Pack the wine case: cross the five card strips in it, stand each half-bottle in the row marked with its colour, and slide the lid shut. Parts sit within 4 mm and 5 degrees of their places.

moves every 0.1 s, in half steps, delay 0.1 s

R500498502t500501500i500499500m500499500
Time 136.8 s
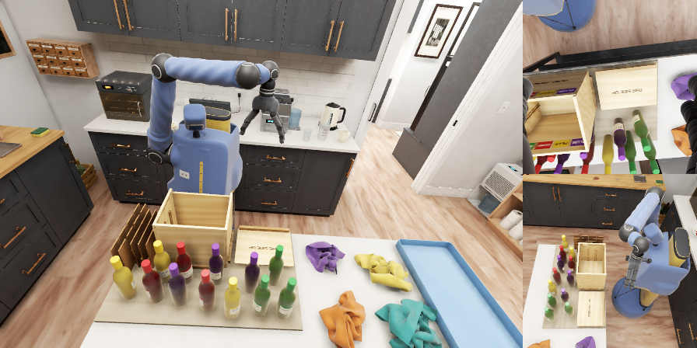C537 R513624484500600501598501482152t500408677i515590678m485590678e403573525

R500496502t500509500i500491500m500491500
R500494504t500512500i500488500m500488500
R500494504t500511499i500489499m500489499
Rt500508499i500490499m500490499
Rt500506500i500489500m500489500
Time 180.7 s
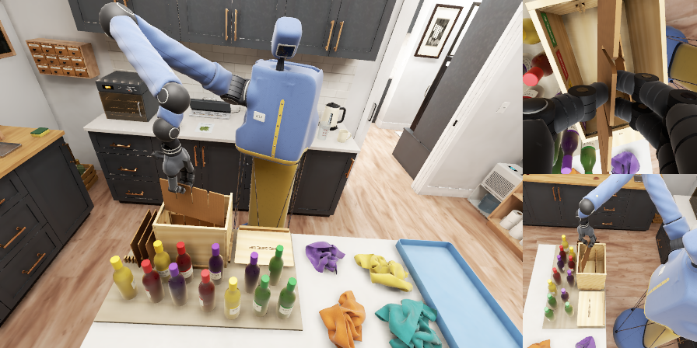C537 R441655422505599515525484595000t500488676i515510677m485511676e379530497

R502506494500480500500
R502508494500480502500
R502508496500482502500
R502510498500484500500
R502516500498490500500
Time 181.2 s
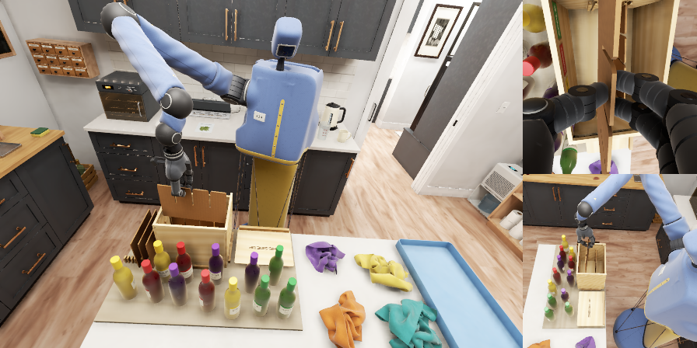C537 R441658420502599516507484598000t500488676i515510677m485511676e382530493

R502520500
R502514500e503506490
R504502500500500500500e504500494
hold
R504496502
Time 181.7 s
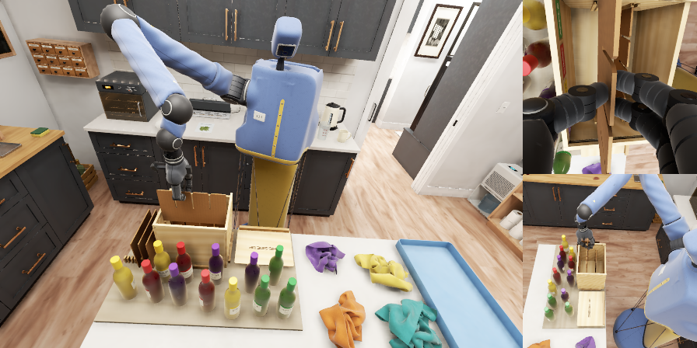C537 R440662420502599516503484599000t500488676i515510677m485511676e383531492

R502498502
R502502502
R504506502
R504508502
R504510500
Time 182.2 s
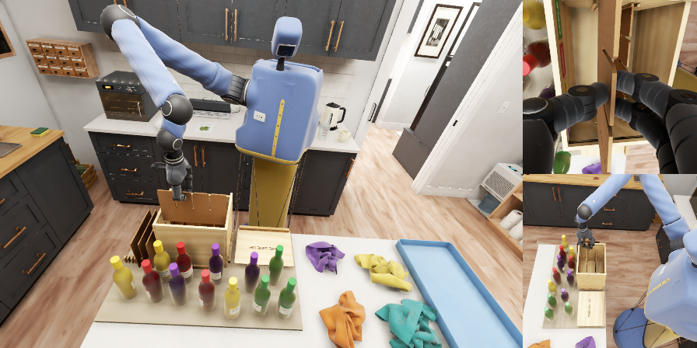C537 R440663420502599515503484599000t500488676i515510677m485511676e383531492

R504510502
R504508502
R504508502
R504508502
hold
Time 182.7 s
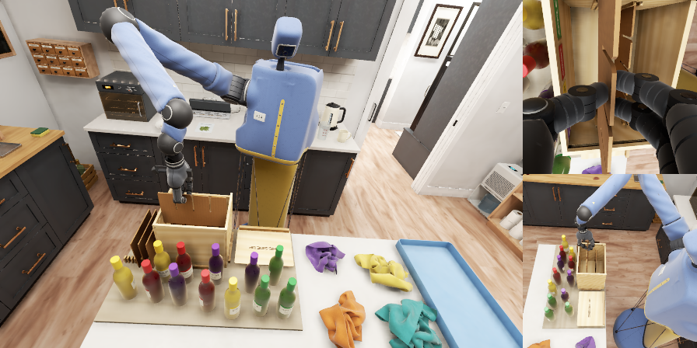C537 R441666420502599516503484599000t500488676i515510677m485511676e382533490

hold
hold
R502520502
R502546502498498500500
R502566502496498500500e471566482
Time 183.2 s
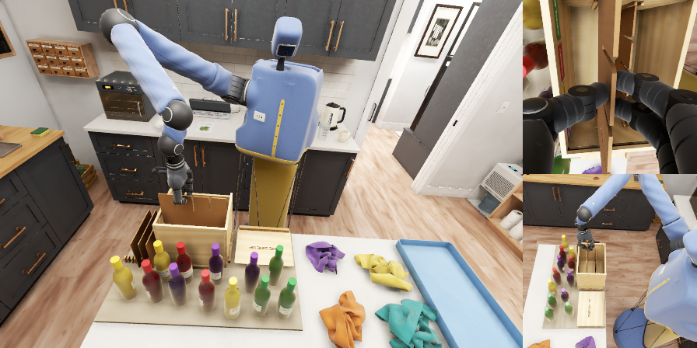C537 R441668420502599515503485599000t500488676i515510677m485511676e382535490

R502574502494500500500e465580481
R502578502494500500500
R504576504494500502500
R504576506490500501500
R504572504486500501500
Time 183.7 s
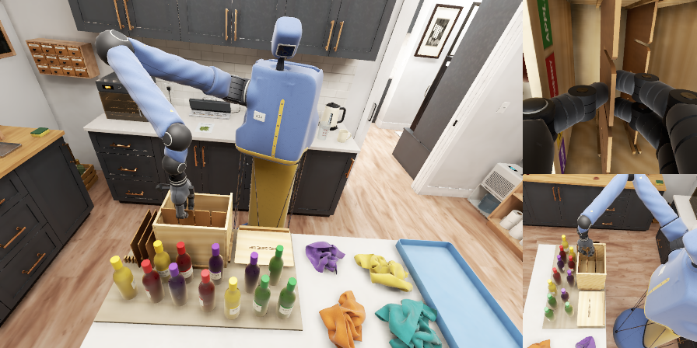C537 R441689420502599512502488599000t500489676i515510677m485511676e376551484

R502570506482500501500e474550504
R502566506480500500500e463562513
R502556504484500499500e459576515
R502544504488500499500e469562512
R502532504
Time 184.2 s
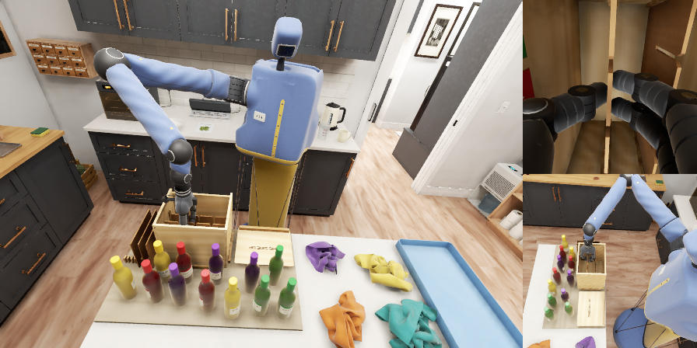C537 R441707421502600498502502600000t500488676i515510677m485510676e369566485

R504524502
R504512502t500512495m500496499
R502502502
hold
hold
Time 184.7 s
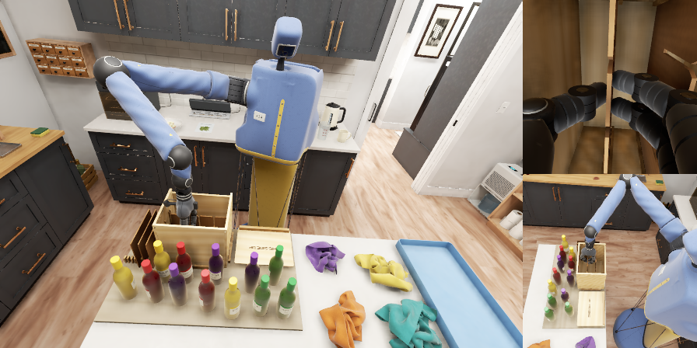C537 R441713421502600495502505600000t500489676i515510677m485511676e367571485

R502498502
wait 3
Rt500507497i500496499m500497499
Rt500501500i500499500m500499500
Rt500499500i500501500m500501500
Rt500498500i500503500m500503500
Rt500497500i500504500m500504500
Ri500503500m500503500
R504496500t500499499m500501500
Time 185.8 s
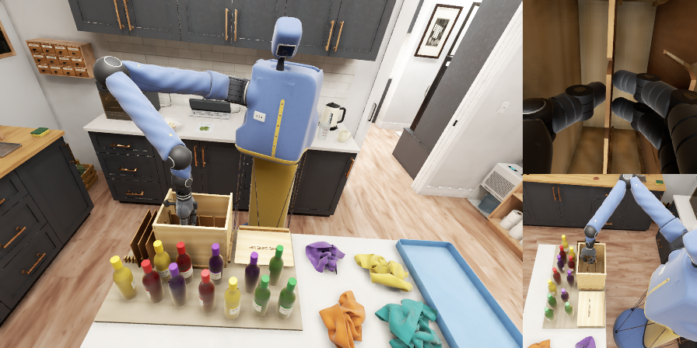C537 R441713421502600495502505600005t500486676i515513677m485513677e367571485

Rt500498500i500502500
R504486500m500501501
R504464502t500498501i500502501
R504438502m500502501
R502412502e500448524
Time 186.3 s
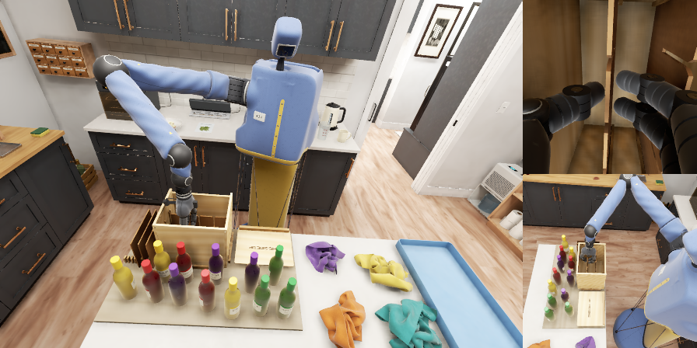C537 R441710421502600495502505600010t500483676i515516678m485516677e367569486

R502396502t500497500i500503500m500503500
R504392500504500502500
R502398498508502503500
R498418498510506501500e515454509
R490440497512512499500
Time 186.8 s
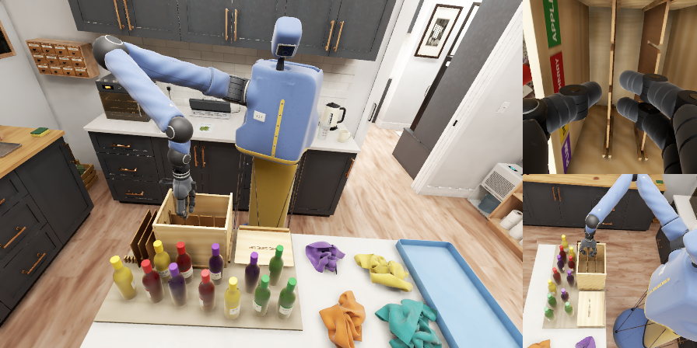C537 R441684421501600496502504600016t500480677i515519678m485518678e368554493

R476462498514520499500
R466478497514528497500
R460492499512532497500
R458500499512534497500
R458502499512534497500
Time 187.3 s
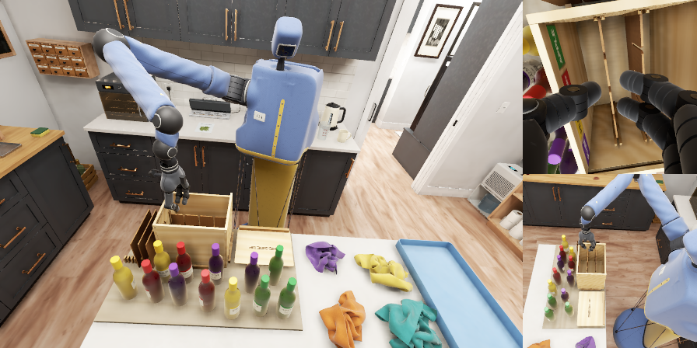C537 R433675420504600507523492597017t500480677i515519678m485519678e367551496

R458500499510536495500
R458500499510536495500e481518517
R458502499510534495500
R458500499510534495500
R456500501510536495500
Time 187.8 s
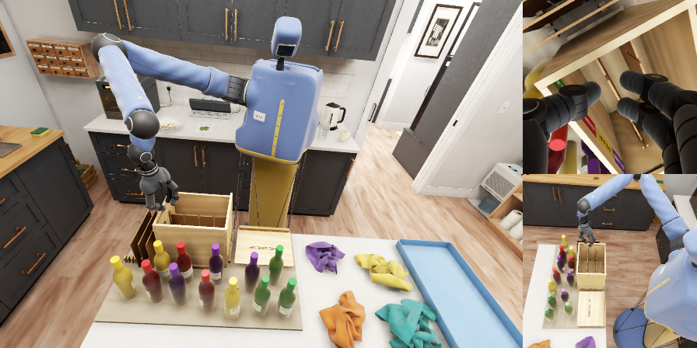C537 R421676420512598515552481583017t500480677i515519678m485519678e363555500

R456500499508536495500
R456500499509536493500
R456502501507534490500
R456502503507534490500
R456500503507536490500e478524528
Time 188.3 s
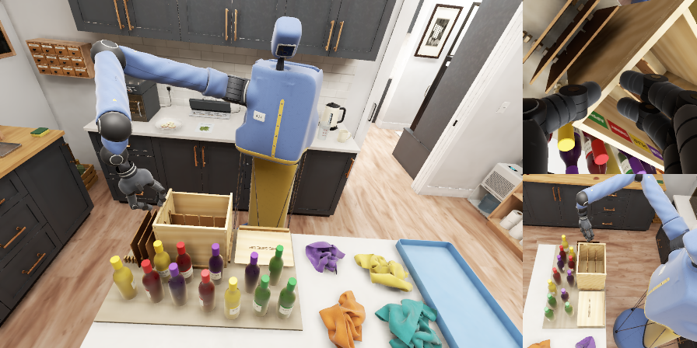C537 R408677419525595517575470559017t500480677i515519678m485519678e356563507

R456500501507536490500
R458500501505536490500
R456502501505536490500
R456502503505534488500
R458504501503534488500
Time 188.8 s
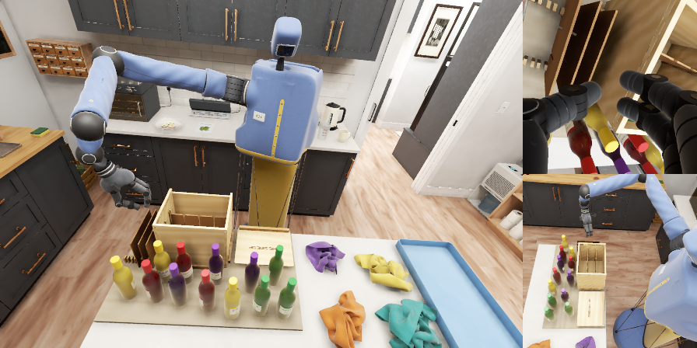C537 R396678419539591512586459530017t500480677i515519678m485519678e349570517

R460512503503534490500
R466524503503530492500
R478538502503524492500
R490560501502516494500e489542507
R502576500500508498500e496536494
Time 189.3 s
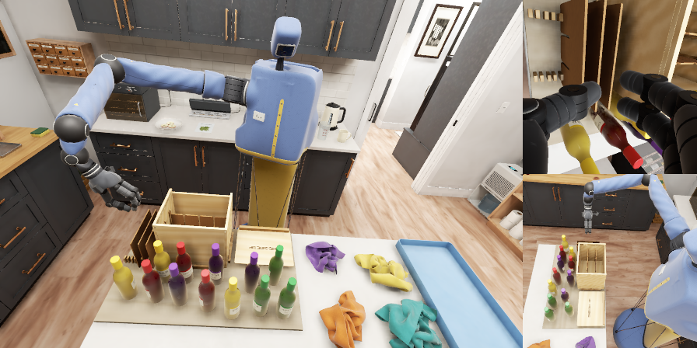C537 R386684419549587503587451503017t500480677i515519678m485519678e343580526

R510578501
R512564505
R508538503
R504514502
R504502502
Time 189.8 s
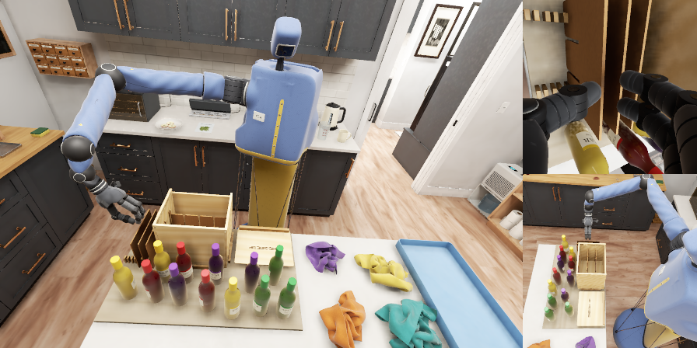C537 R386702419550586501586450500017t500480677i515519678m485519678e342588525

hold
hold
R510512503
R516530505
R512538505
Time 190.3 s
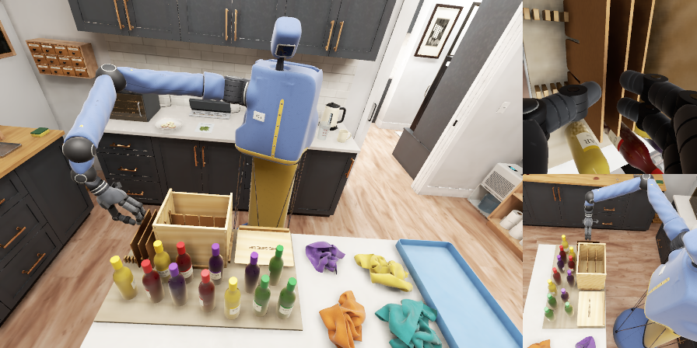C537 R387703420550587501587450500017t500480677i515519678m485519678e342589525

R506538502t500504500i500495500m500497500
R504534502t500505500m500496500
R504526502t500505500i500495500m500496500
R504514502t500505500i500494500m500496500
Rt500505500i500495500m500496500
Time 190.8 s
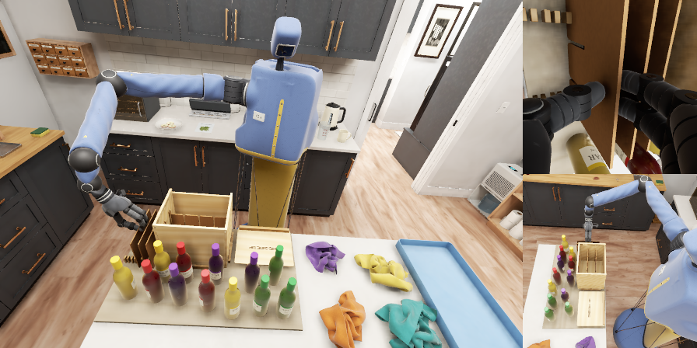C537 R389714420550586501586450500008t500484677i515515678m485515678e342594523

Rt500502500i500498500m500496500
Ri500498499m500499500
Rt500506497i500494497m500497498
R502498502t500511495i500491496m500494497
Rt500513494i500489496m500491497
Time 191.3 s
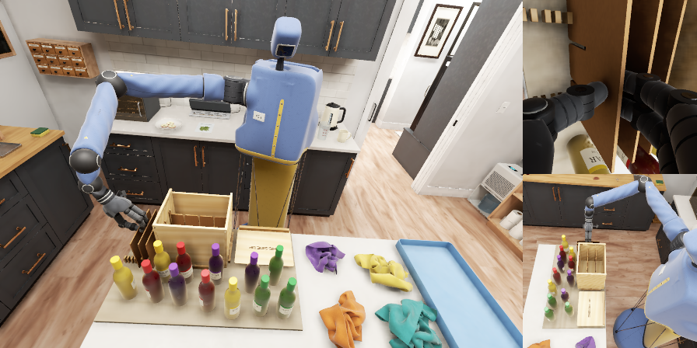C537 R389714420550587501587450500004t500486677i515512678m485513678e342595523

Rm500492497
hold
hold
R506490500499500508500
R506482500499500516500e505478492
R508478503498500520500
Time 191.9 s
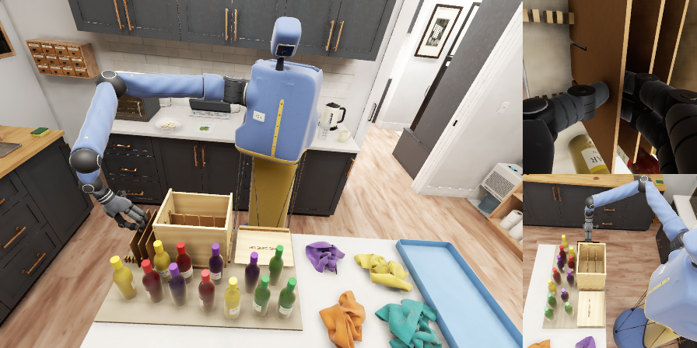C537 R388714420548588501588452500001t500488676i515511678m485512677e342594523

R508478503498500522500
R506480502500500522500
R506478500500500522500
R508478501500500522500
R506476500500500522500
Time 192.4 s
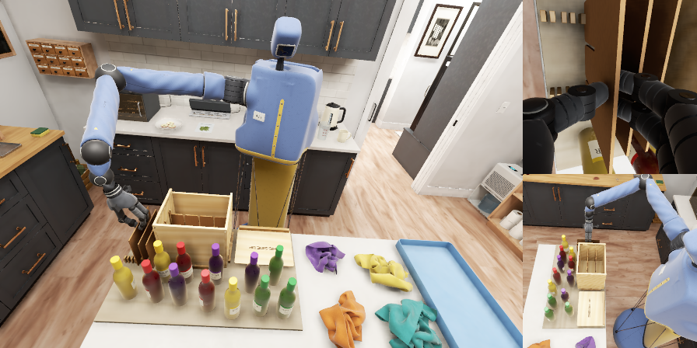C537 R389709420530595500595470500000t500488676i515510678m485511677e344587522

R506468502500500520500
R508458503501498518500
R506442502501500514500e511464489
R506428502e508460499
R504410500500500504500e505458508
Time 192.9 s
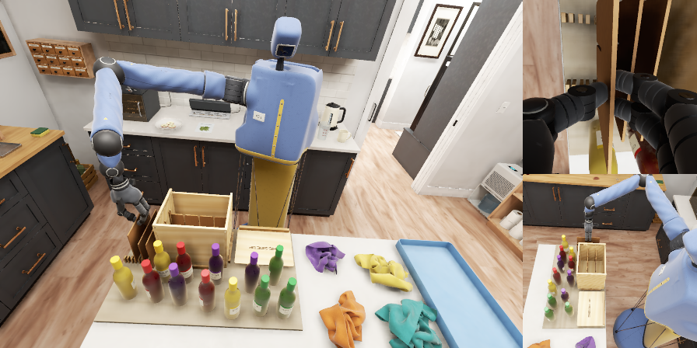C537 R389700420513599500599487500000t500488676i515509678m485510677e346579519

R504398502e507456509
R504392502e510454507
R504390502e509454509
R504388500e512454507
R504390500e514454503
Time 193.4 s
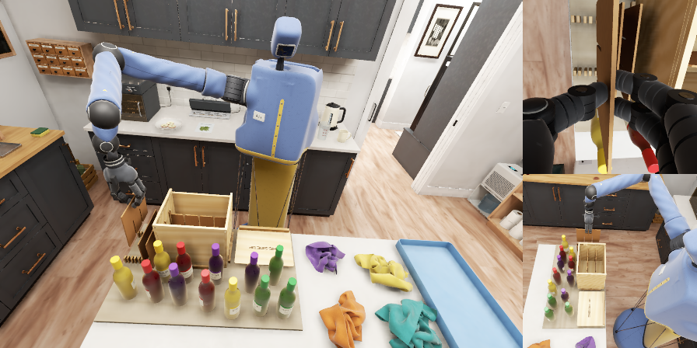C537 R389674420512599499599488500000t500488676i515509678m485510677e347566523

R504392500502500502500
R508392501
R522412504502496500500e524440500
R542434505502494500500e536420497
R568462507502492500500t500513494i500493497m500495498e543416491
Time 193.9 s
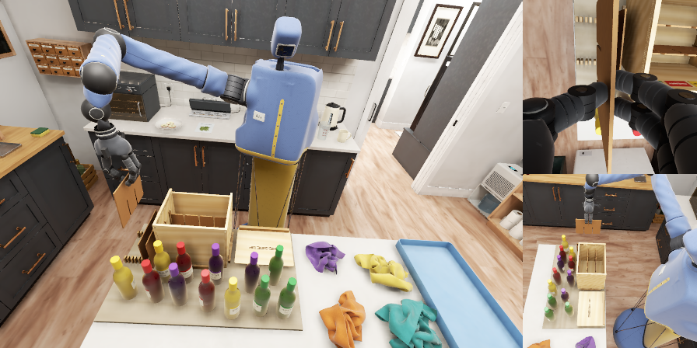C537 R391647420511599500599489501000t500488676i515509678m485510677e352551526

R591482511502488500500e541432485
R603494514500486500500e530462478
R607500514500486500500e520486473
R607500514500484498500e519494467
R609502514500484498500e521494463
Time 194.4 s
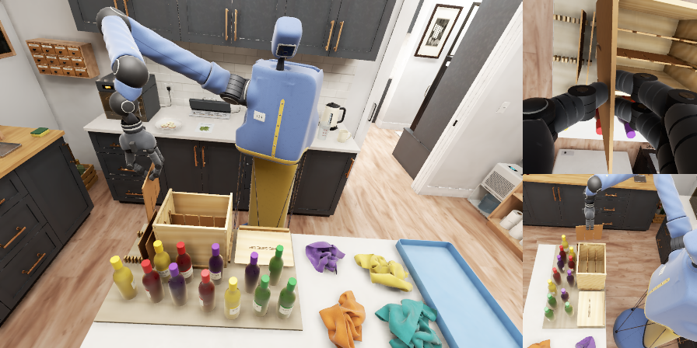C537 R414642423510600501599490511000t500488676i515509677m485511677e362535521

R611500514500486498500e523492462
R613500515500486498500e525492460
R611500514500486498500e527494456
R611498512500484498500e532494454
R605500512500484498500e534494454
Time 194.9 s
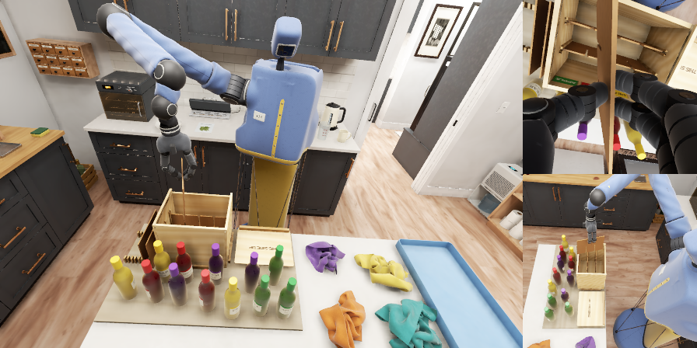C537 R443643426510599503596490525000t500488676i515509677m485511677e370531510

R599500514500486498500e533496456
R579500512500490498500e525498466
R554500508500494498500
R528498504
hold
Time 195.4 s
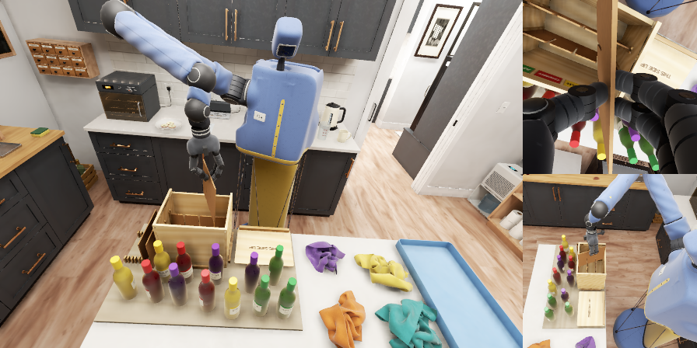C537 R465643429509599504593490535000t500488676i515509677m485511677e379528499

hold
hold
hold
R506518500500506496500
R504538500503512492500
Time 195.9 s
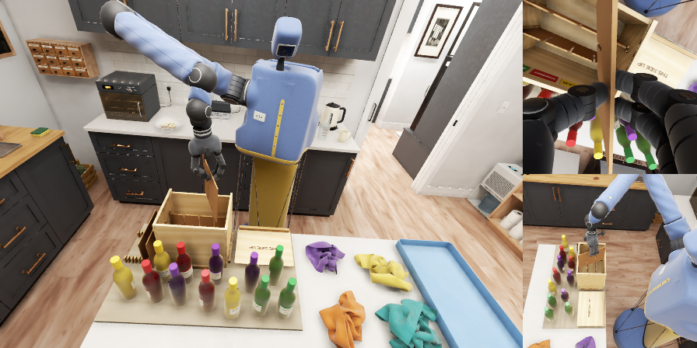C537 R466643429510599504593489535000t500488676i515509677m485511677e379529498

R500548500503514492500
R500542500500514496500
R504532502500518500500e488522495
R506516502500520500500
R506508502500522500500
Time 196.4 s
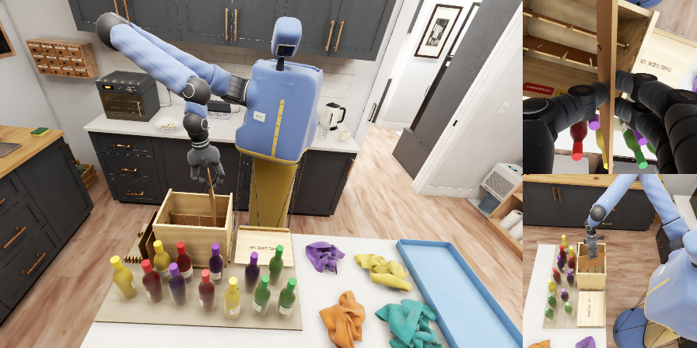C537 R466654429515599504596484523000t500488676i515509677m485511677e375538496

R502508502498522500500
R500508502498520500500
R502508500500520500500
R504510500500518500500
R506514502500516500500
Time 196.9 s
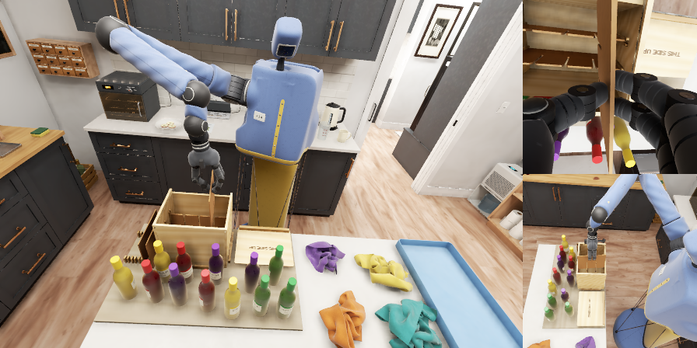C537 R466657429516599501599484503000t500488676i515509677m485511677e372541496

R504522502
R504532500500504502500e497516490
R504536500e499518486
R504532502e493520491
R502518502498500500500t500513494i500494498e492516497
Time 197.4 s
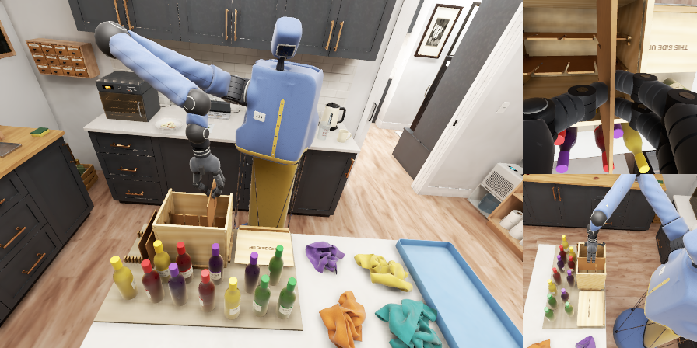C537 R466665429515599500599485495000t500488676i515509677m485511677e372545494

hold
hold
hold
R502498502
R500502502498502500500
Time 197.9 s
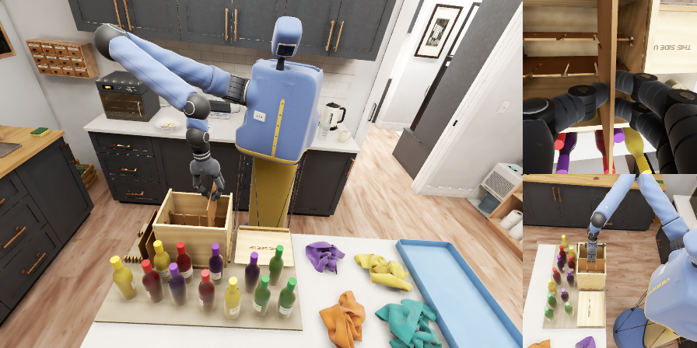C537 R466667429515599499599485496000t500488676i515509677m485511677e371546493

R502512502
R502526502
R504542500
R504556500e502534480
R506570502500500502500
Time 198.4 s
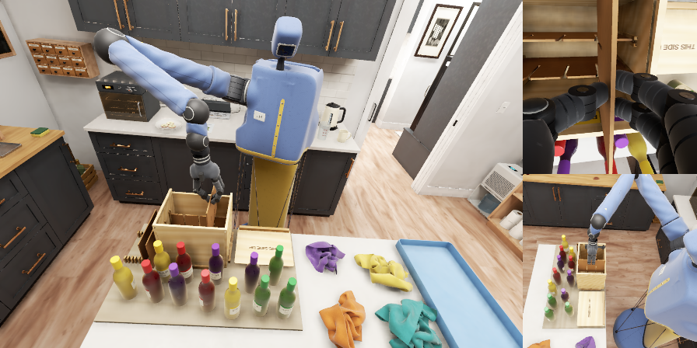C537 R465673429515599499599485495000t500488676i515509677m485511677e370550491

R504580502
R504582500
R504582502498500502500e500552474
R504578502e504548474
R504572502e500548480
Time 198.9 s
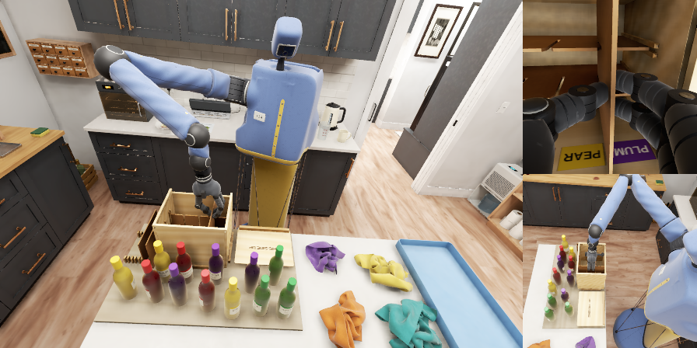C537 R466695429514599499599486495000t500488676i515509678m485511677e372563483

R502562502e497546486
R502548502
R502536502
R502528502
R504514502
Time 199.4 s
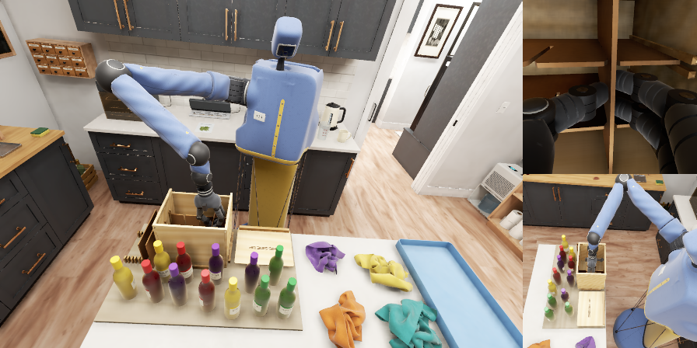C537 R466711429514599499599486495000t500488676i515509678m485511677e372573479

R504504502
hold
hold
R502498500
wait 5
Ri500491496m500492497
hold
Rt500507497i500494498m500494498
Rt500502499i500498499m500498499
Rt500499500i500501500m500501500
Rt500498500i500502500m500502500
Rt500497500i500503500m500503500
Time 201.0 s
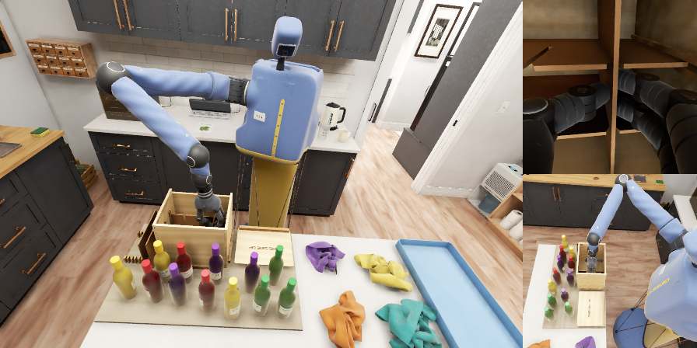C537 R466713429514599498599486495002t500489675i515512678m485514677e372574478

Rt500497500i500503500m500503500
Ri500503500m500502500
Rt500497500i500503500m500500501
R504490502t500497501m500500501
R504468502
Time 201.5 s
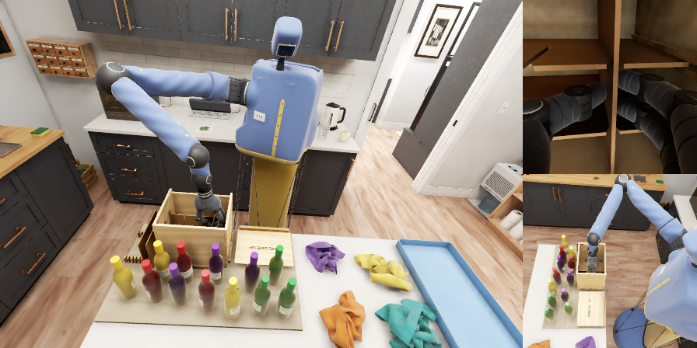C537 R466713429514599498599486495009t500484675i515516678m485516678e372574478

R504442502t500498501
R504418502e496450524
R504398500502500502500t500497500i500503500m500503500e502434524
R506390500503500508500t500497500e515424515
R504394500505500514500i500502500e530420504
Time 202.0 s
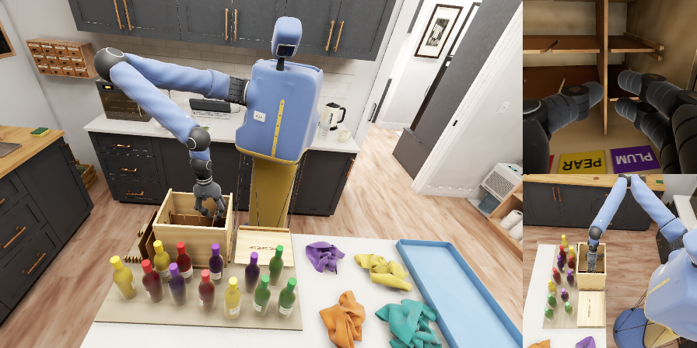C537 R466693429513599498599487495014t500481676i515518678m485518678e372563483

R496410498505498514500e532428504
R478432494503498510500
R446462492502498500500
R418486492503500490500
R400498490501500484500e421534584
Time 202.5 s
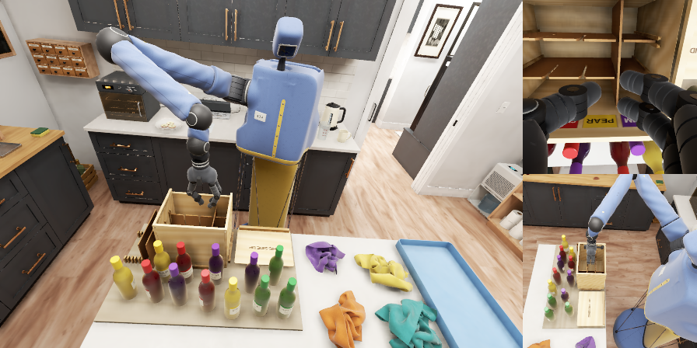C537 R458676427507600501600493496017t500480676i515519678m485519678e374548489

R393502488500498480500e423538590
R395504488500496480500e429542587
R397504486500498480500e438544582
R397504486500498480500e448542574
R395504488500498480500e457540565
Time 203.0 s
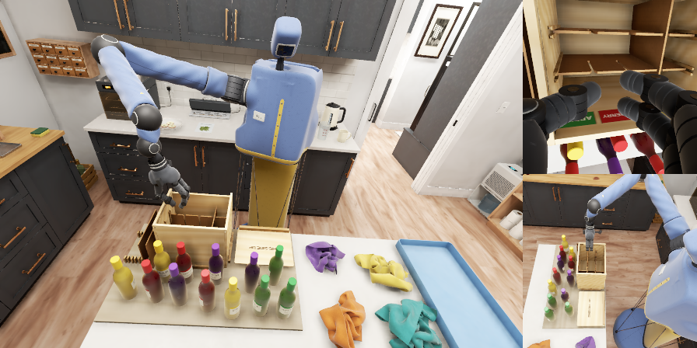C537 R429677424526597501596474497017t500479676i515519678m485519678e355558512

R393504488500498480500e464538555
R393506488500500480500e473532544
R399510488500500480500e482530527
R409516487499498482500e483544515
R434536491499498486500e486558499
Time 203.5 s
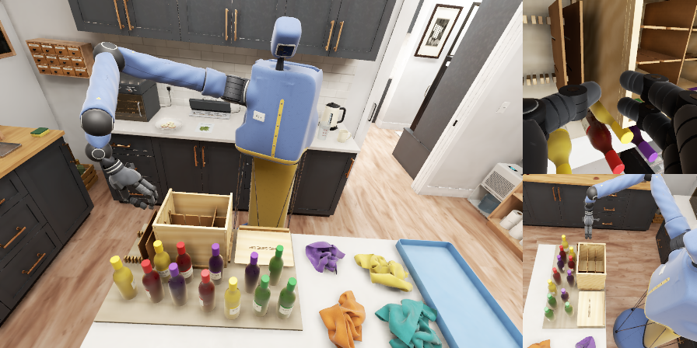C537 R400679421545589501589455499017t500479676i515519678m485519678e346567526

R464558497501500492500
R490578499
R506584500
R510570503498500502500
R510548503
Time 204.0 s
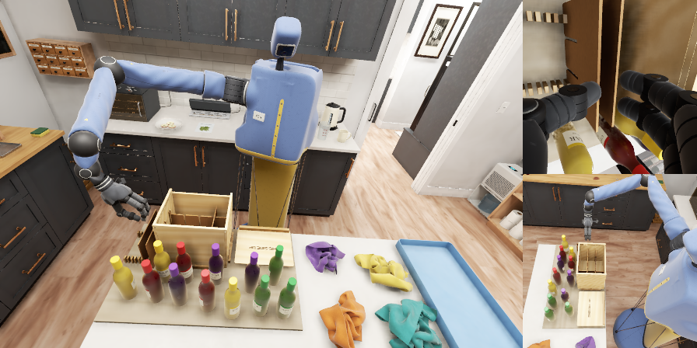C537 R393698420550586502586450499017t500479676i515519678m485519678e344580524

R506522502
hold
hold
hold
R512510503
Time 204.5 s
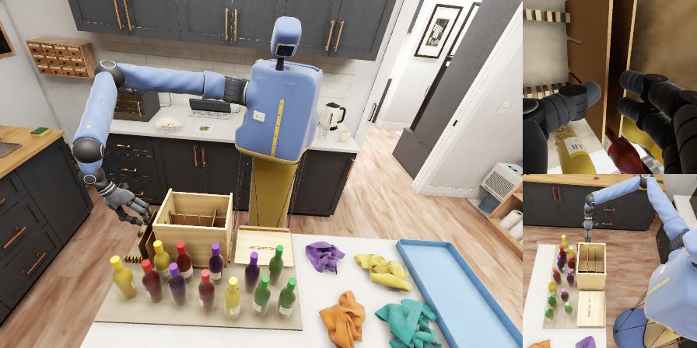C537 R394703420550587501587450500017t500479676i515519678m485519678e344584523

R518526505e501514492
R514536505e501518490
R506538502t500504500i500496500m500495500e501520488
R504532500t500505500i500495500
R504526502i500495500m500494500
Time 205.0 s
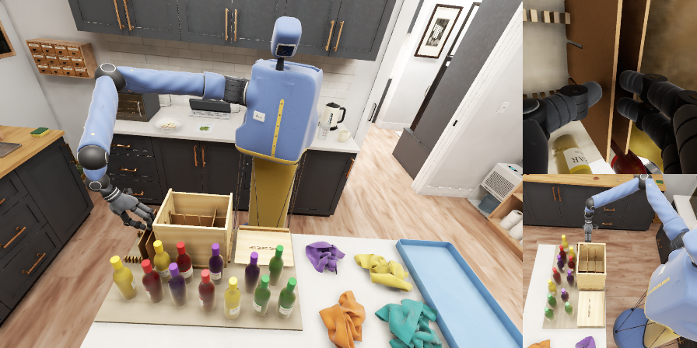C537 R396711420550587501587450500013t500481676i515517678m485517678e344587521

R504514502t500505500i500495500m500494500
Rt500505500i500495500m500494500
Rt500505500i500495500m500494500
Rt500501499i500499499m500498499
Rt500506497i500496498m500495497
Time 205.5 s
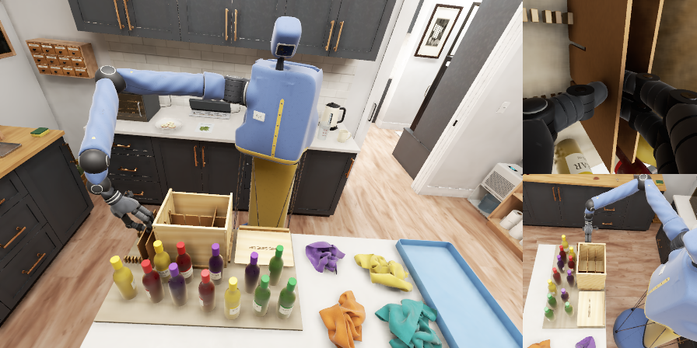C537 R396714420550587501587450500003t500486677i515512679m485511679e344589521

Rt500511495i500493496m500492496
Rt500513494i500491496m500490495
hold
Rm500490496
Ri500491497
hold
R504490502499502508500
R506484502499502516500
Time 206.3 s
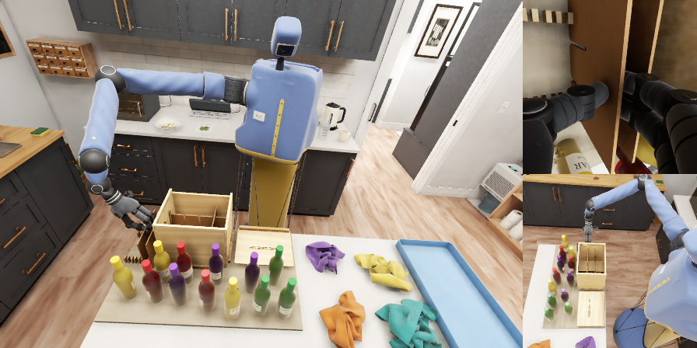C537 R396714420549587501587451500001t500487676i515511678m485511678e344589521

R508480501498500520500
R508482503500500522500
R506478500500500522500
R506478500500500522500
R506478500498500522500e513470481
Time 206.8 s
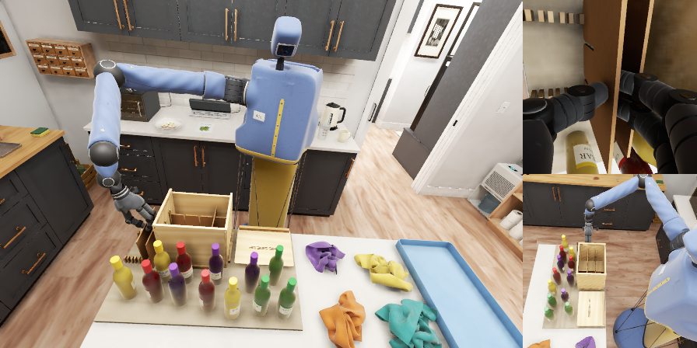C537 R396710420532595500595468499000t500487676i515510677m485509678e345583519

R508476503500500522500
R508468503500500520500
R506458500501500518500
R504442502501500512500
R504428502501500508500e510462499
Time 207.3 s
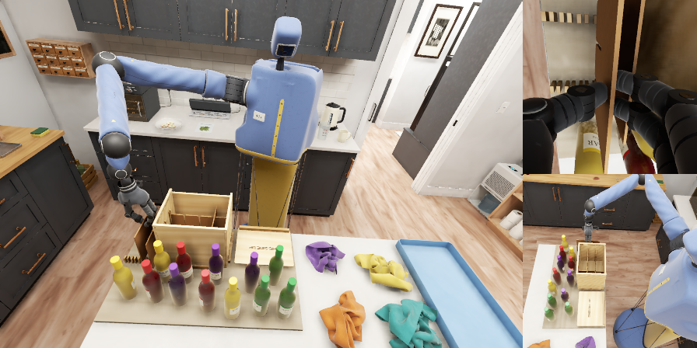C537 R397702420515599500599485500000t500487676i515509677m485509677e348574515

R504414502e507458509
R504400500e507452515
R504392502e509450517
R504390502e511452515
R504392500e511454513
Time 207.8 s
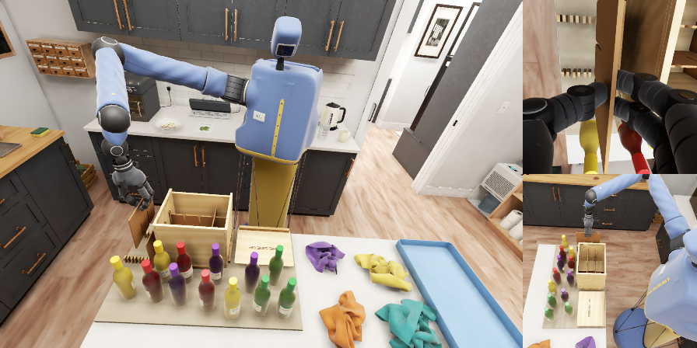C537 R397677420512599500599488499000t500487676i515509677m485509677e350561519

R504392500502500502500e513454509
R504390500e515452509
R508396501502498502500e517452509
R520408504500496500500e528438506
R538430507502492500500e530438500
